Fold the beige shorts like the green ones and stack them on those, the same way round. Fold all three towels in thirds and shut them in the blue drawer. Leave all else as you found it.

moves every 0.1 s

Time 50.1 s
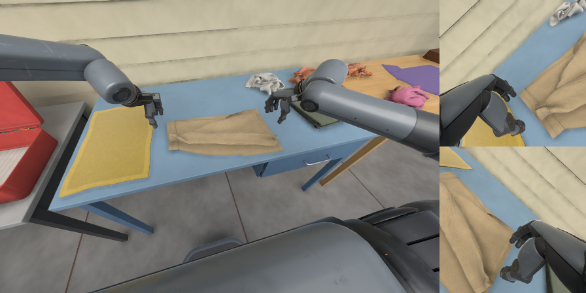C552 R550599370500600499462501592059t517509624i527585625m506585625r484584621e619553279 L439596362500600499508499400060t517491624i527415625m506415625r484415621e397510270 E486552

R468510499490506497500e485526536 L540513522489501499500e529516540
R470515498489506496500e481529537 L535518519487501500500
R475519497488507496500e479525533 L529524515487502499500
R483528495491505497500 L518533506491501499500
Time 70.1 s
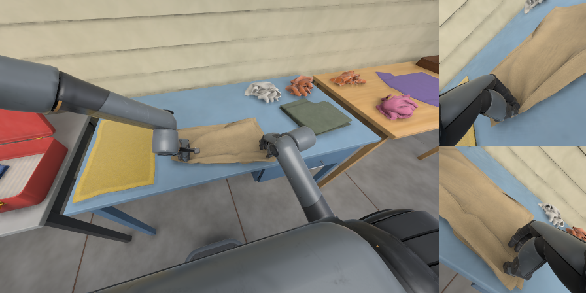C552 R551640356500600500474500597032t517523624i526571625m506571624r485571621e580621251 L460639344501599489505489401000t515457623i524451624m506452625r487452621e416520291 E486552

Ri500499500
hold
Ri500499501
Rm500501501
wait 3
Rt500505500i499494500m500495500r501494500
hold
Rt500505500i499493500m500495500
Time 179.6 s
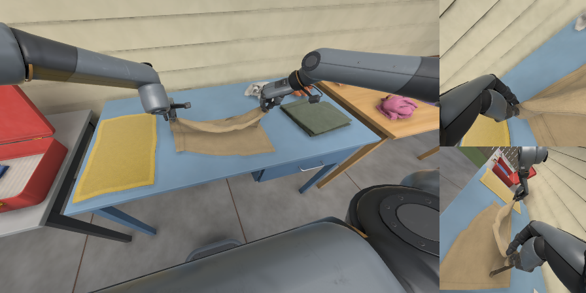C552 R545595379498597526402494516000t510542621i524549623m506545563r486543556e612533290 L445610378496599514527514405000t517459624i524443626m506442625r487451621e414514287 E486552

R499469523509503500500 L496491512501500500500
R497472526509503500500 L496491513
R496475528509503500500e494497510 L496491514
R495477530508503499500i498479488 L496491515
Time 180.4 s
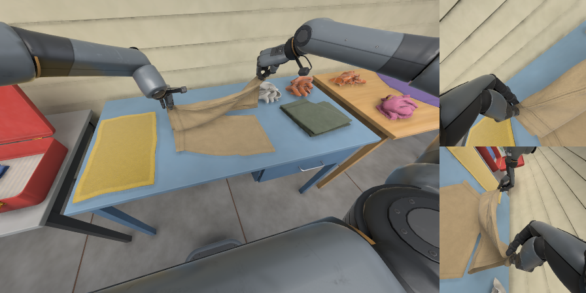C552 R540576406502587549403490523000t510543621i524548622m506545563r486543556e605533300 L441603391496599515527516405000t517459624i524443626m506442625r487451621e414519289 E486552

R492489535509504499500i498479488 L494495519501501500500
R491491536508504499500e483502520 L494496520
R491492537508503499500e480502522 L494496520501500500500
R491494537508503499500e479504522 L494498520
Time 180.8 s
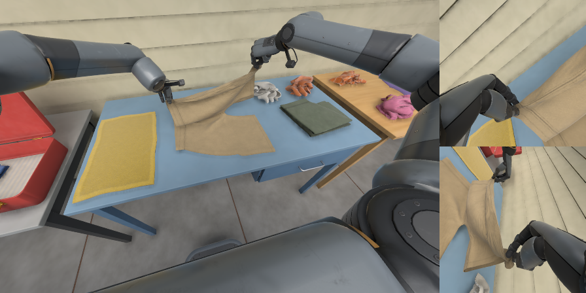C552 R536572422506581559404488526000t509548619i523543621m506545563r486543556e598535309 L438602400496599516526516405000t517459624i524443626m506442625r487451621e415525292 E486552

R492496536507503499500 L495498519501500500500
R494498529506503500500 L495499516
R495499521505502500500t507512494i499493495 L496499511501500500500
R497500510 L498498505
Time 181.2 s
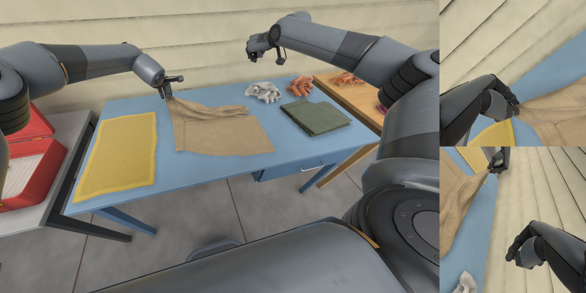C552 R534571434508576564405486528000t512553617i523535616m506546563r486543556e589537316 L436602406496599516526517405000t517459624i524443626m506442625r487451621e417530295 E486552

hold
Rt507511495
hold
R500501500
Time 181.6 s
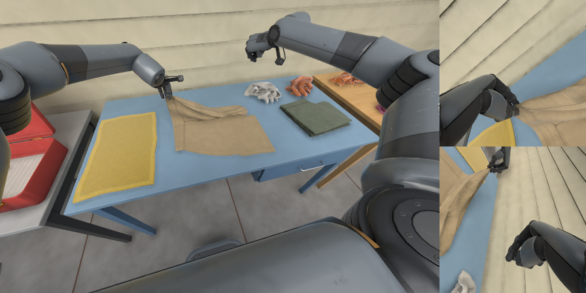C552 R534571434508576565405486528000t513554617i523535616m506546563r486543556e589538317 L436601406496598517526517405000t517459624i524443626m506442625r487451621e417531295 E486552

R500500500t507509496i500495497r500501500
Rt503482507i501518508m500498503r500499503
Rt503486508i501516508m500498512r500497511
Rt499489506i501514506m500498511
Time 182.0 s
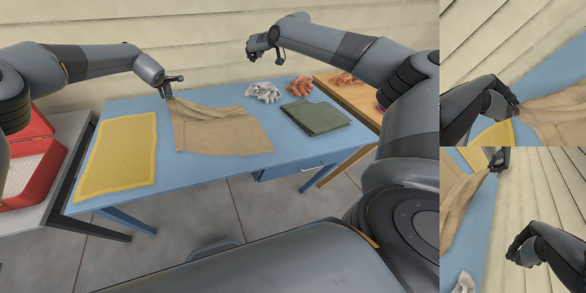C552 R534571434508576564405486528000t512550621i523541619m506544570r487540563e589538317 L436601406496598517526517405000t517459624i524443626m506442625r487451621e417531295 E486552

Rt499488505i501516506r500499507
Rt501477506i503529508m500502519r500499508
Rt498463503i504544506m500520541r500506531
Rt501454498i504544500m500544547r498536552
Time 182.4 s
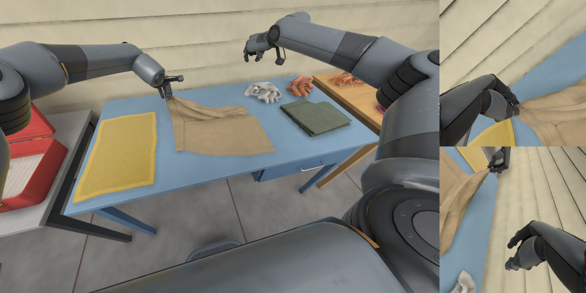C552 R534571434508576564405486528026t511522626i526577628m506551603r487540586e589538317 L436601406496598517526517405000t517459624i524443626m506442625r487451621e417531295 E486552

Rt503463496i503529498m500553533r495561546
Rt505473495i502521495m500540512r495556523
Ri501511497r497536503
Rm500513499r499515498
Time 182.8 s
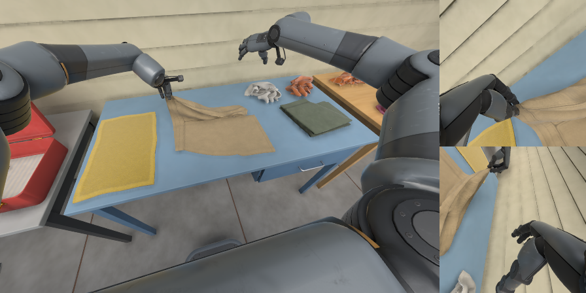C552 R534571434508576564405486528096t515488622i529605623m506600625r482602622e589538317 L436601406496598517526517405000t517459624i524443626m506442625r487451621e417531295 E486552

Rt501498500r499507499
Ri500501500
Rt501500501
hold
Rt501500500
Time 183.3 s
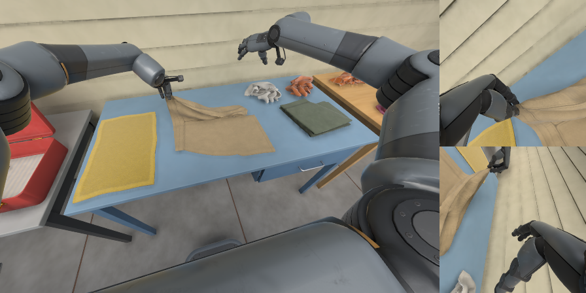C552 R534571434508576564405486528096t516487622i529606623m506607625r482607621e589538317 L436601406496598517526517405000t517459624i524443626m506442625r487451621e417531295 E486552

R499502500499501500500t501505502i499490502m500495500r500495500
R499508500498503501500t500510502i498484502m500489500r501490500
R498515499495506502500t500514501i499485501m500488500r501489500
R497522499493509503500i499489500m500488500r501489500
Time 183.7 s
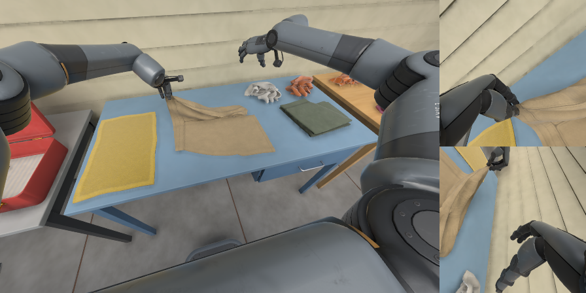C552 R533574434510579561407486534083t517495623i528592625m506597625r483598621e588538318 L436601406496598517526517405000t517459624i524443626m506442625r487451621e417531295 E486552

R496525500492511504500i499490500m500488500r501489500
R497526500491512504500t500503499i499489500m500488500r501489500
R497525500492512504500t500503498i499490500m500488500r501489500
R497526499492512504500t500508500i500496500m500490500r501489500
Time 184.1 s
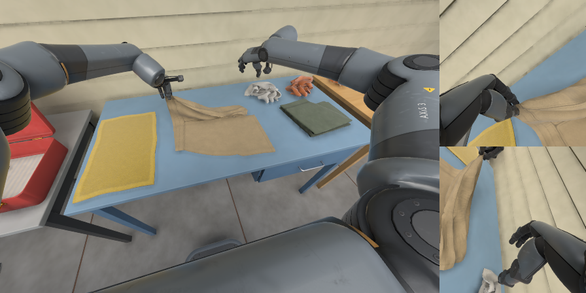C552 R532586434515587548415486551061t517503624i526579625m506583625r484584621e585541320 L436601406496598517526517405000t517459624i524443626m506442625r487451621e417531295 E486552

R497525500491511504500t500511500i500497500m500495500r500495500e490503505
R497525500491511504500t500512500m500496500r500496500
R497524500492512504500t500504500i500495500
R498525500492512504500t500499500i500499500m500499500
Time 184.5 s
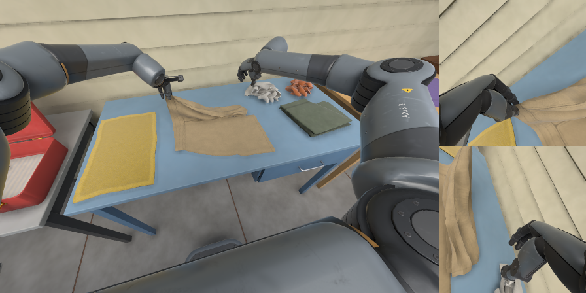C552 R531598433516593533426489567044t517515624i526576625m506576625r485577621e581543323 L436601406496598517526517405000t517459624i524443626m506442625r487451621e417531295 E486552

R497524501492511504500t500502500
R497524500493512505500t500510499i500496499m500497499
R498523500494513505500t500502500i500501500m500500499
R498522500495513505500t500501500m500501500
